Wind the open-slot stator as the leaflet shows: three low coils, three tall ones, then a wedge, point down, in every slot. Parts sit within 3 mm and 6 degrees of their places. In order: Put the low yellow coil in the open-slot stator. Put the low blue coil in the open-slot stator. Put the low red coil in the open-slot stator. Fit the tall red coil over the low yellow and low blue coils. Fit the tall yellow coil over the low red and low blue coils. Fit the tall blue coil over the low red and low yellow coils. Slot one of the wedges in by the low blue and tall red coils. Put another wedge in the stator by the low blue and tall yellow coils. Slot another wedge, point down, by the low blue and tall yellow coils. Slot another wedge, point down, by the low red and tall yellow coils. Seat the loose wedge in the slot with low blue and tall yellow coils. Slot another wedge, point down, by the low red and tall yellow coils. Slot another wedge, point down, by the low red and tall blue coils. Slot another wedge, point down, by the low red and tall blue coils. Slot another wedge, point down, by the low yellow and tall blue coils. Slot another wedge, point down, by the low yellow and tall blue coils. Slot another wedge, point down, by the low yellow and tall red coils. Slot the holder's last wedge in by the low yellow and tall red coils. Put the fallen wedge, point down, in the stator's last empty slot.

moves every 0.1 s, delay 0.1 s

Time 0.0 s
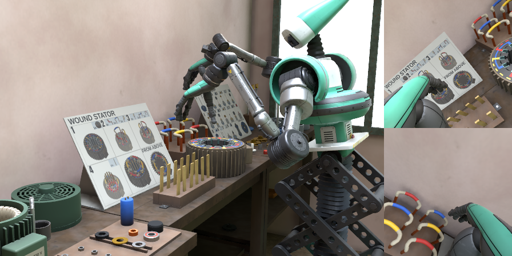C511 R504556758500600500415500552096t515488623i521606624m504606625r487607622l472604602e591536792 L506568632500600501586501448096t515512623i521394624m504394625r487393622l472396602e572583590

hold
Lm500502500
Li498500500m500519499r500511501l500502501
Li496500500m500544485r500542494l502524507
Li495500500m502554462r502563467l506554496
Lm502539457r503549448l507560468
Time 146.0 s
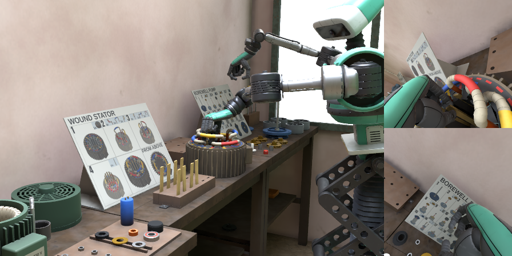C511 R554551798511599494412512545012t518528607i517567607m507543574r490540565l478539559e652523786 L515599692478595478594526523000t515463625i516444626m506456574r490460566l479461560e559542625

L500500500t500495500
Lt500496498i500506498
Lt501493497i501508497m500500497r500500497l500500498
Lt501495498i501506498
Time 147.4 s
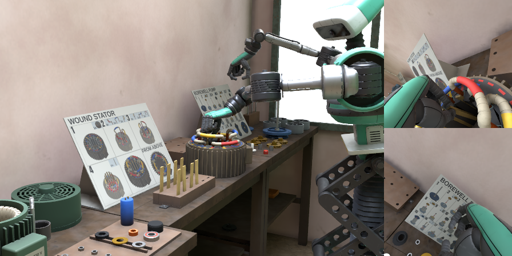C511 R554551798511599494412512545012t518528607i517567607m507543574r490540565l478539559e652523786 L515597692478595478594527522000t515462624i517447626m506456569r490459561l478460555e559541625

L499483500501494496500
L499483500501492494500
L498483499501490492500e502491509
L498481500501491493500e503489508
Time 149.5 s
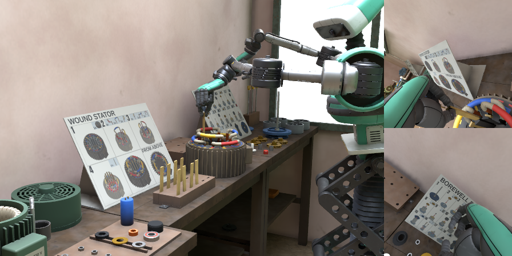C511 R554551798511599494412512545012t518528607i517567607m507543574r490540565l478539559e652523786 L511573691494597477591515540000t515462624i517447626m506456569r490459561l478460555e560530629

L498503499500499500500
L499504499
L500505500
L500505500
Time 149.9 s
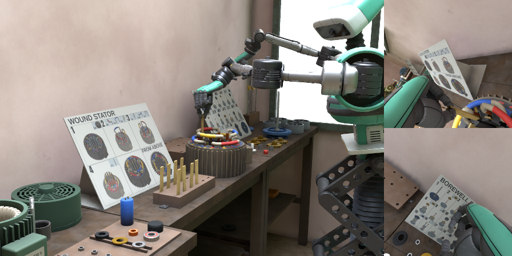C511 R554551798511599494412512545012t518528607i517567607m507543574r490540565l478539559e652523786 L510574690494597477590515541000t515462624i517447626m506456569r490459561l478460555e560531630

L500506500
L500506500
L501505500
L501505500
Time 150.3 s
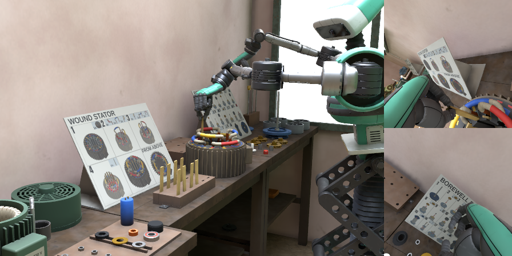C511 R554551798511599494412512545012t518528607i517567607m507543574r490540565l478539559e652523786 L510577690494597477590515541000t515462624i517447626m506456569r490459561l478460555e560532630

L500505499
L500504499
L500502500e500497500
hold
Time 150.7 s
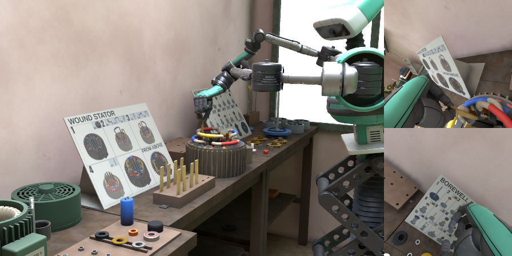C511 R554551798511599494412512545012t518528607i517567607m507543574r490540565l478539559e652523786 L510579690494597477590515541000t515462624i517447626m506456569r490459561l478460555e560533630

hold
hold
L500503500
L500508500
L500514500
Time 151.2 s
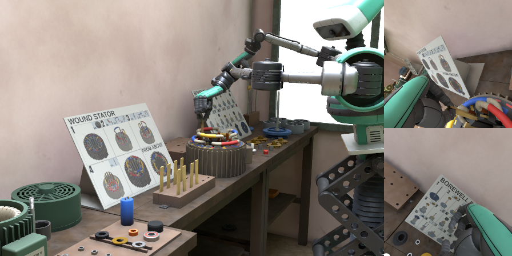C511 R554551798511599494412512545012t518528607i517567607m507543574r490540565l478539559e652523786 L510579691494597477590515541000t515462624i517447626m506456569r490459561l478460555e560533630

L500516499
L500512500
L500506500t501496499i500503499r500500499
L500502500t500499500i500501500r500500499
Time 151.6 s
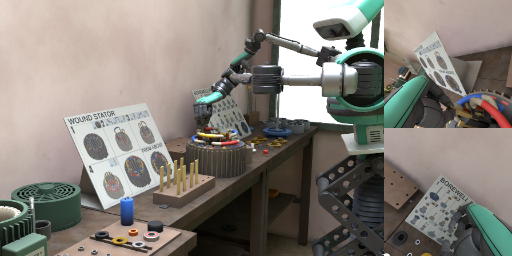C511 R554551798511599494412512545012t518528607i517567607m507543574r490540565l478539559e652523786 L510585690494597477590515541000t515462624i517447626m506456569r490459561l478460555e560536630

Lt500501500i500499500r500500501
L500501499t500501500i500499500r500500501
Lt500502500i500498500
Lt500502500i499494501
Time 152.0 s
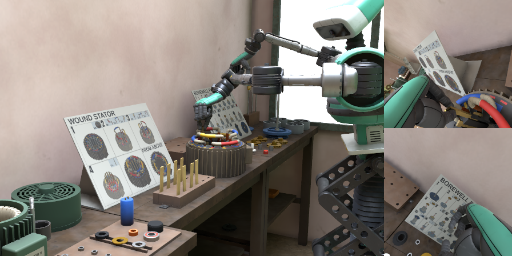C511 R554551798511599494412512545012t518528607i517567607m507543574r490540565l478539559e652523786 L510586690494597477590515541000t515464625i517447626m506456569r490459562l478460555e560536630

Lt501505499i499489500m500500501l500500501
Lt500506499i498485500m500500503r500500502l500500502
Lt500503500i499493499m500500504
Li500499499m500500502r500500502l500500502
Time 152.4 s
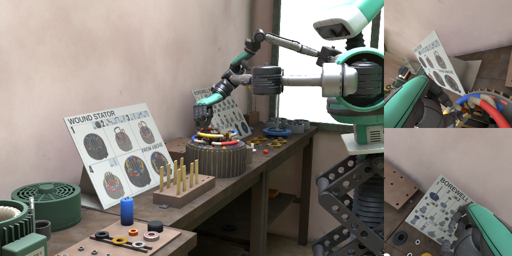C511 R554551798511599494412512545012t518528607i517567607m507543574r490540565l478539559e652523786 L510586690494597477590515541006t515469624i516439626m506456570r490459562l478460556e560536630

Lt500499500m500500502r500500502
L501498500
L501492500t500499500l501501501
L500485500m500500501r500501501l501501501
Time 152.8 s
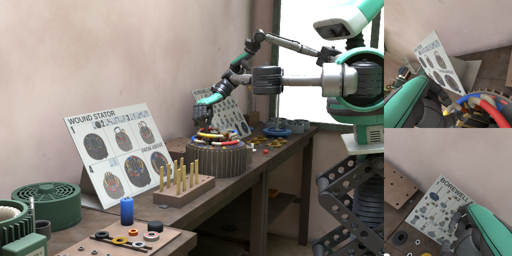C511 R554551798511599494412512545012t518528607i517567607m507543574r490540565l478539559e652523786 L510585690494597477590515541007t515469624i516438625m507456573r490459565l478460558e560536630

L500480500
L500478500
L500485500
hold
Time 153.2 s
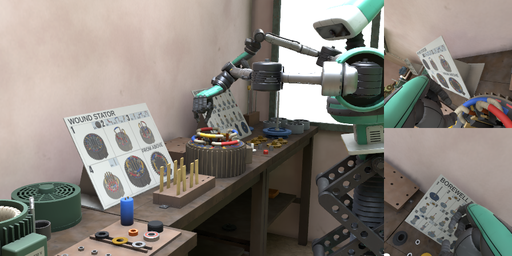C511 R554551798511599494412512545012t518528607i517567607m507543574r490540565l478539559e652523786 L510577690494597477590515541006t515469624i516438625m507456574r490460566l479461559e560533630

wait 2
Lt500501500i499498501
Lt500510502i499487503
Lt500526502i499472502
Lt500535500i499465498
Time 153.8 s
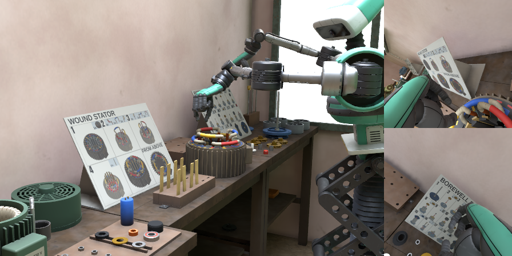C511 R554551798511599494412512545012t518528607i517567607m507543574r490540565l478539559e652523786 L510577690494597477590515541011t515471625i515433627m507456574r490460566l479461559e560532630

Lt500532496i501472495
hold
hold
Lt500503499
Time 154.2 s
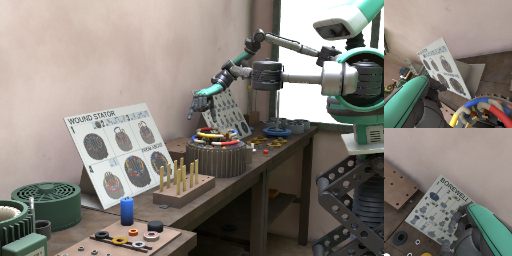C511 R554551798511599494412512545012t518528607i517567607m507543574r490540565l478539559e652523786 L510577691494597477590515541067t515509624i515399625m507456574r490460566l479461559e560532630

hold
L500498499t500492501i499502500
L500492497t500485501i500508500
L498488493501502500500t500485499i500509500
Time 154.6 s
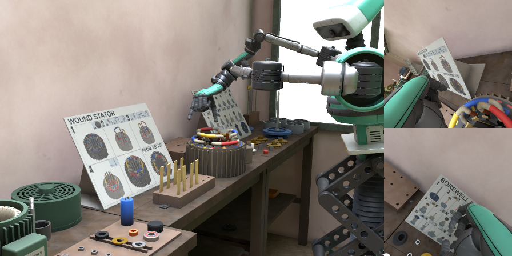C511 R554551798511599494412512545012t518528607i517567607m507543574r490540565l478539559e652523786 L510577690494597477590515541066t515510623i515401626m507456574r490460566l479461559e560532630

L495491482502507501500t500487492i500507498e491492471
L491498469503513501500t501487484i500508490
L486505453504519501500t501490485i501512482
L483509443505523500500t501490491i501510485
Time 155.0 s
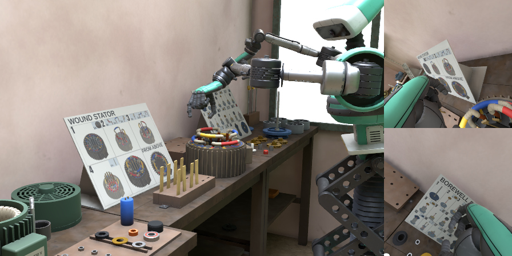C511 R554551798511599494412512545012t518528607i517567607m507543574r490540565l478539559e652523786 L508574684491597480593515532039t516489616i515413623m507456574r490460566l479461559e557530618

L482512437505525499500t501489497i501509492e507505409
L482512437505525499500t501489499i501510498e518505412
L482513437505525499500t500490499i501511499e527507419
L482514437505525498500i500505500e534508427
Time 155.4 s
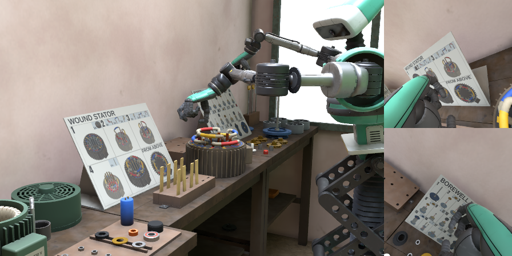C511 R554551797511599494412512545012t518528607i517567607m507543574r490540565l478539559e652523786 L501578660486599490599514500019t517476607i517428608m507456574r490460566l479461559e559532583

L481513439505525497500t500497500i500505500e535506441
L483515443504523497500t500503500i500501500e532505455
L486524456503517498500t500504499i501504499m500500498r500500499l500500499
L490530470503511499500t500501500i500502500m499500500r499500500l500500501
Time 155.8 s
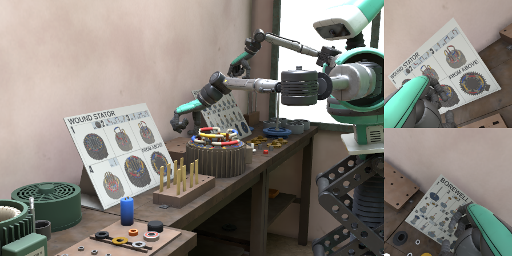C511 R554551798511599494412512545012t518528607i517567607m507543574r490540565l478539559e652523786 L494584636488599501593512466010t517470607i517435608m507456574r490460566l479461559e573535558

L494531485502506499500t500501500i500501500m500500501l500500501
L498524493t500497499i500502499m500500499r500500499l500500499
L500513499t501498500i500501500m500500501r500500501l501500500
Li500501500m499500500r501500500
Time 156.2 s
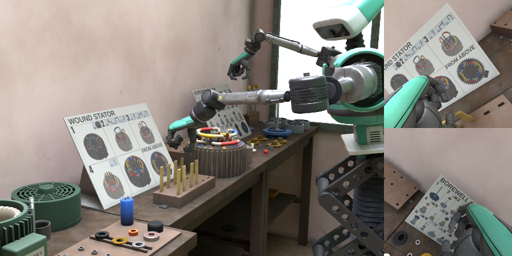C511 R554551798511599494412512545012t518528607i517567607m507543574r490540565l478539559e652523786 L491596628490599505589512457010t517472606i518437607m506456574r490460566l478461559e576539554

Lt501497499i501503499m500500498r500499498l500500498
Lt500499500i500501500m500500501r500499500l499500500
Li500499501m500500501r500500501l500500501
hold
hold
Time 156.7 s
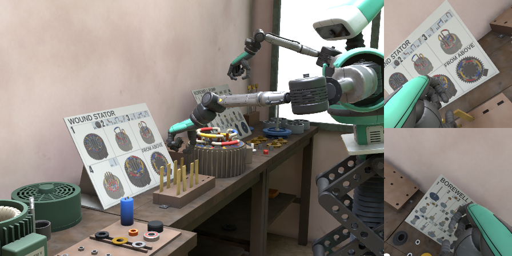C511 R554551798511599494412512545012t518528607i517567607m507543574r490540565l478539559e652523786 L491597628490599505590512457007t518469606i518438607m506457574r490459565l478461559e576539554

hold
hold
L500500500
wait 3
L503505500500502500500
L504511500499503500500
L503516500
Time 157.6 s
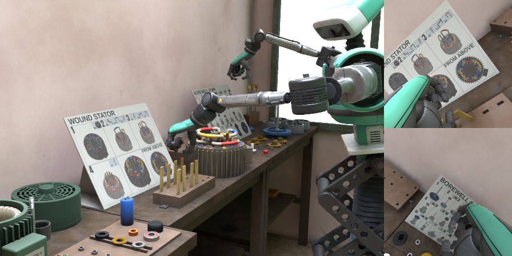C511 R554551798511599494412512545012t518528607i517567607m507543574r490540565l478539559e652523786 L491598628490599506589512456007t518469606i518437608m506457574r490460566l479461560e576539554

L500517501500501500500t500498501i500503500
L500512501t500495501i500505500
L500505500i500505500
Lt500497500i501505500
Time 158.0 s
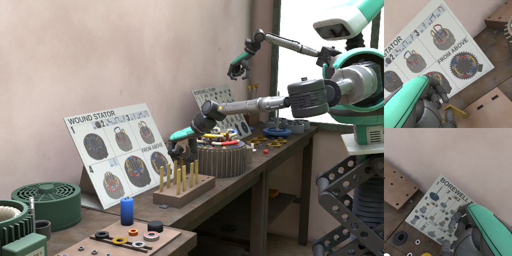C511 R554551798511599494412512545012t518528607i517567607m507543574r490540565l478539559e652523786 L492604628490599505588511454004t518467607i518440608m506457574r490460566l479461560e576541555

L500500499i501506500
Lt500498499i501506499
Li500505499
Lt500500499i500501500
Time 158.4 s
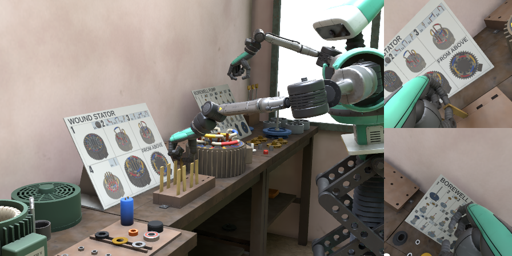C511 R554551798511599494412512545012t518528607i517567607m507543574r490540565l478539559e652523786 L492604628490599505588511454000t518464607i519446608m506457574r490460566l479461560e576541555

Lt500500499i500502499r500500499l500500499
Lt501498498i501503497m500500497r500500497l500500497
hold
Lt500496499i500504499m500500497r500500497l501500497
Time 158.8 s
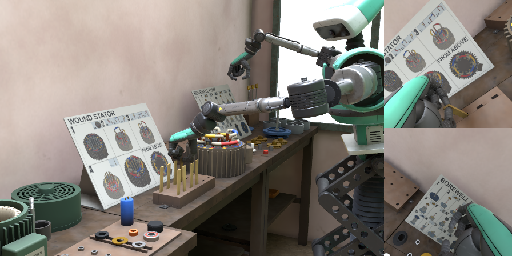C511 R554551798511599494412512545012t518528607i517567607m507543574r490540565l478539559e652523786 L492604628490599505588511454000t518464606i519448608m506457573r490460565l479461558e576541555

Li500503499m500500497r500500497
Lm500500497r500500497l501499498
Li501504498m500500497r500500497l500500498
L500499500m500500497l500500498
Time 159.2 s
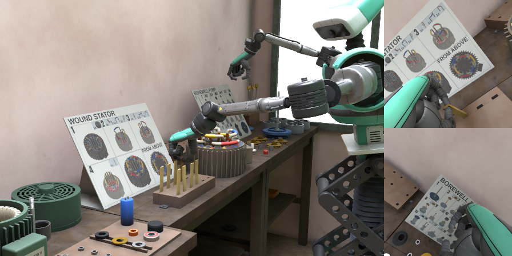C511 R554551798511599494412512545012t518528607i517567607m507543574r490540565l478539559e652523786 L492604628490599505588512454000t518463606i519448608m506457569r491460561l479460555e576541555

L500495500
L500488500m500499498r499499499l500499499
L500472500e502489497
L501456500e502483496
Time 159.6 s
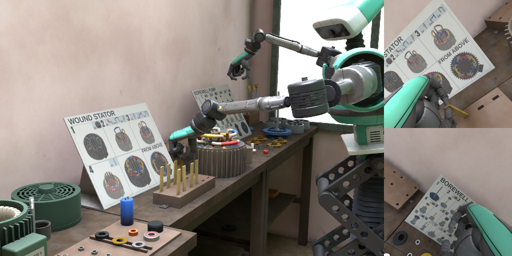C511 R554551798511599494412512545012t518528607i517567607m507543574r490540565l478539559e652523786 L492602628490599505588512454000t518463606i520448608m506456566r490460559l479460553e576541554

L501443501m500500499r500499499l500499499
L502440503
L505439510500503500500
L511444519500507499500
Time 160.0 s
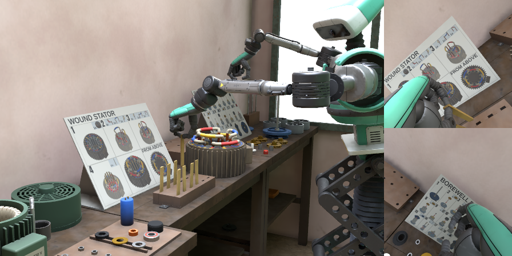C511 R554551798511599494412512545012t518528607i517567607m507543574r490540565l478539559e652523786 L492581629489599505588512454000t518463606i520448608m506456564r490459558l478459552e577534553

L520458532500512499500e493486508
L527473544500515500500e490489512
L532488551500518500500e489494513
L534496554500519500500e486498517
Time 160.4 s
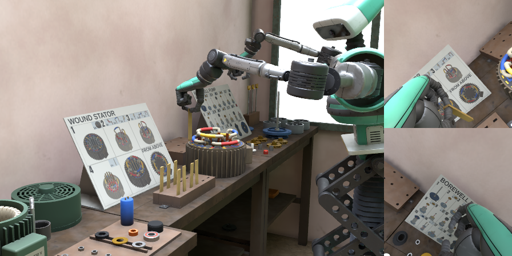C511 R554551798511599494412512545012t518528607i517567607m507543574r490540565l478539559e652523786 L500564641490599507581512442000t517463606i520448608m506456564r490459558l478459552e575529556

L535500555500519499500e484498521
L535499556501519499500
L534499554501520500500
L533501552501519500500
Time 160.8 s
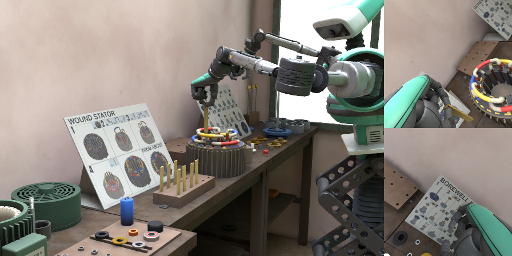C511 R554551798511599494412512545012t518528607i517567607m507543574r490540565l478539559e652523786 L514562663493599509562511422000t517463606i520448608m506456564r490459558l478459552e568528564

L528502544500515500500
L522506534500512500500e490501520
L513517520501507500500e494504513
L506527509501503500500
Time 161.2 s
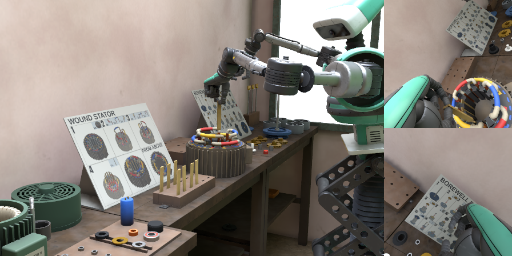C511 R554551798511599494412512545012t518528607i517567607m507543574r490540565l478539559e652523786 L526564682495599510543511410000t517463606i520448608m506456564r490459558l478459552e562528575

L502527502
L500519500
L500509499
hold
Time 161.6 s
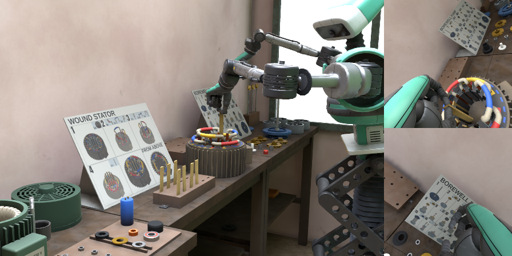C511 R554551798511599494412512545012t518528607i517567607m507543574r490540565l478539559e652523786 L527573684495599511540512409000t517463606i520448608m506456564r490459558l478459552e562532576

hold
L500500500
hold
L500502498
L501503496
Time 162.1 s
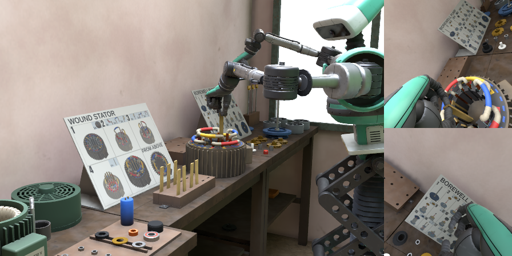C511 R554551798511599494412512545012t518528607i517567607m507543574r490540565l478539559e652523786 L527574684495599511540512409000t517463606i520448608m506456564r490459558l478459552e562533575

L502504495501500501500
L502505495
L501506497
L500506499
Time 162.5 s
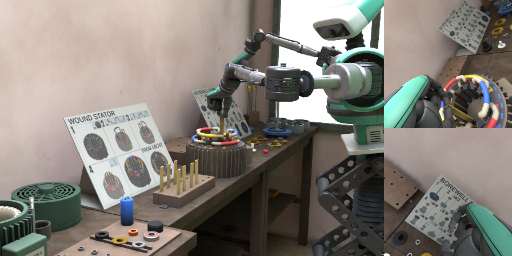C511 R554551798511599494412512545012t518528607i517567607m507543574r490540565l478539559e652523786 L528576682494599512540513409000t517463606i520448608m506456564r490459558l478459552e563534573

L500507500
L500507500
L501507500
L501506500
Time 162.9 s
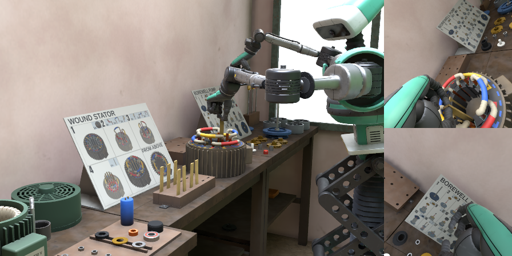C511 R554551798511599494412512545012t518528607i517567607m507543574r490540565l478539559e652523786 L527579682494599512540513409000t517463606i520448608m506456564r490459558l478459552e563535573

L500504500
hold
L500500500
hold
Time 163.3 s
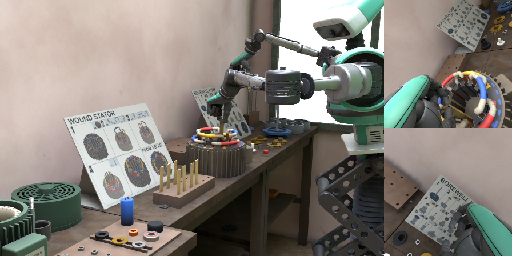C511 R554551798511599494412512545012t518528607i517567607m507543574r490540565l478539559e652523786 L528581682494599512540513409000t517463606i520448608m506456564r490459558l478459552e563536573

hold
L500504500
L500510500
L500518500
L500521499
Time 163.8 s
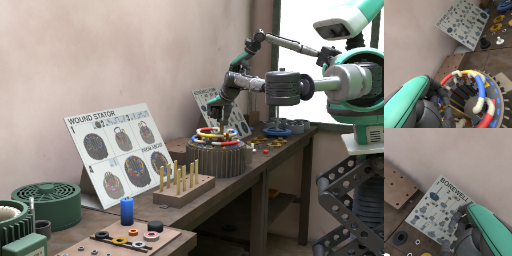C511 R554551798511599494412512545012t518528607i517567607m507543574r490540565l478539559e652523786 L528584682494599512540513409000t517463606i520448608m506456564r490459558l478459552e563537573

L500516499e500503500
L500508500t501497499i500503498r500499500
L500502500t500499500i500501500
Lt500501500i500499500r500501500
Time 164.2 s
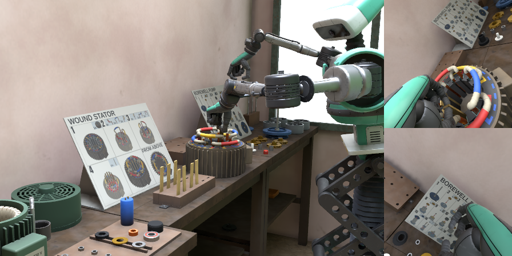C511 R554551798511599494412512545012t518528607i517567607m507543574r490540565l478539559e652524786 L527589682494599512540513409000t518463606i519448608m506456564r490458558l478459552e563538573

Lt500501500r500501500
L500500500t500502500i500498500
Lt500503500i500497500
Lt500506500i499493500m500500502r500500501l500501501
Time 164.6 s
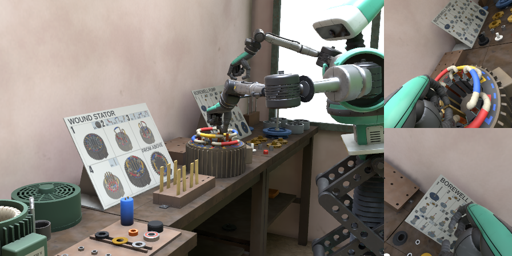C511 R554551798511599494412512545012t518528607i517567607m507543574r490540565l478539559e652523786 L528589682494599512540513409000t517465606i519446608m506456564r490459558l478459552e563538573

Lt500505501i499491500m500501505r500502503l501502503
Lt500502500m500500506r500501506l500501502
Lt500499500m500500506l501502503
L500498499m500500505l501502503
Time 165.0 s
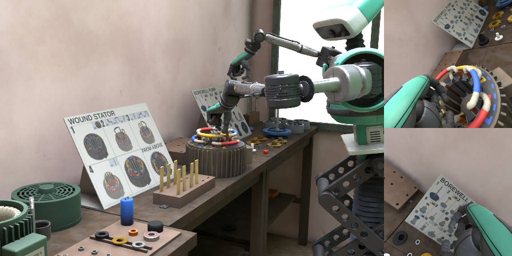C511 R554551798511599494412512545012t518528607i517567607m507543574r490540565l478539559e652523786 L528589682494599512540513409008t517470607i518437608m506456570r490460562l478460555e563538573

L499492496500499500500r500500502
L496488490500496500500r500500502l500500502
L492489477500492500500m500500501
L487494463500488500500
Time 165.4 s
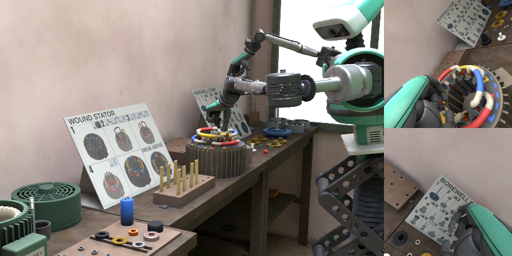C511 R554551798511599494412512545012t518528607i517567607m507543574r490540565l478539559e652523786 L526586680494599511543513411007t517469607i518437608m506457574r490460565l479462558e563538572

L481497450500484500500l500499501
L479500443499481499500e523496467
L478500440499480499500l500499501e525495468
L477500439499480500500e527496469
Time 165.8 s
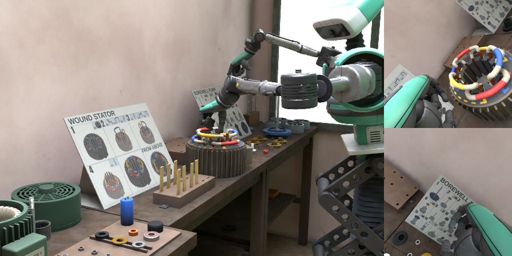C511 R554551798511599494412512545012t518528607i517567607m507543574r490540565l478539559e652523786 L519585659492599509563512424007t517469607i518437608m506457574r490460566l479461559e571537560

L477500439499480500500e525498475
L478500441500480499500e524498478
L480503445500482499500e522499481
L483510453499484500500e516500487
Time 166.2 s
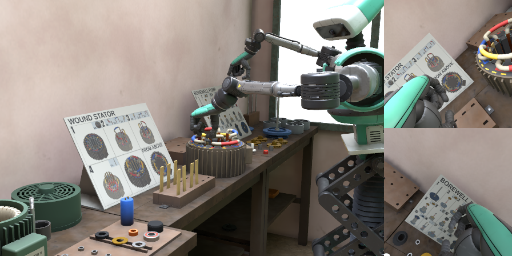C511 R554551798511599494412512545012t518528607i517567607m507543574r490540565l478539559e652523786 L510586634490599507582512444007t517469607i518437608m506457574r490460566l479461559e582535549

L487520468499489500500e509505494
L493527482499494500500e504507498
L498524493e501506500
L500515498e499503501
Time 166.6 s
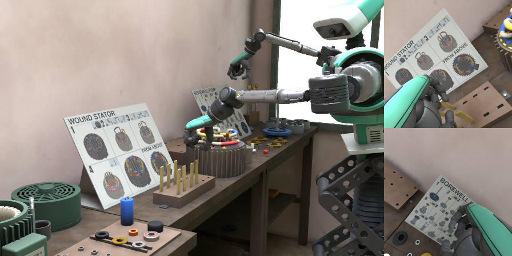C511 R554551798511599494412512545012t518528607i517567607m507543574r490540565l478539559e652523786 L505594622490599505589511456007t517469607i518437608m506457574r490460566l479461559e587537545

hold
hold
hold
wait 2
L499505500
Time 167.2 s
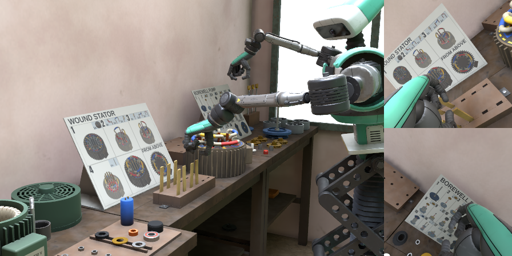C511 R554551798511599494412512545012t518528607i517567607m507543574r490540565l478539559e652523786 L505597622490599505589511456007t517469607i518437608m506457574r490460566l479461559e587537545

L498511500501501500500
L498517500
L498518500500501500500t500497500i500504500
L499514501t500495500i500506500
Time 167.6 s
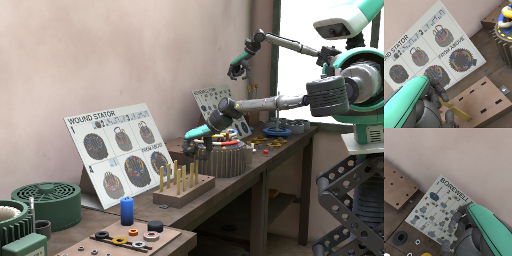C511 R554551798511599494412512545012t518528607i517567607m507543574r490540565l478539559e652523786 L504602622490599505589511455007t517469607i518437608m506457574r490460566l479461559e586539546

hold
Li501506500
L500500500i501506500
Lt500499500i501506499
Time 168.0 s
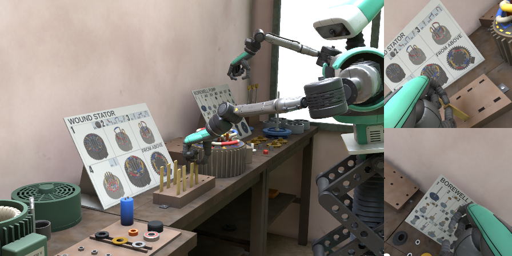C511 R554551798511599494412512545012t518528607i517567607m507543574r490540565l478539559e652523786 L504604622490599505589511455000t517464607i519444609m506457574r490460566l479461559e585540546

Lt500498500
Lt500501499i500501499
Lt500499498i500503498m500500498r500500499l500500499
Lt501497498i501504498m500500497r500500497l501500497
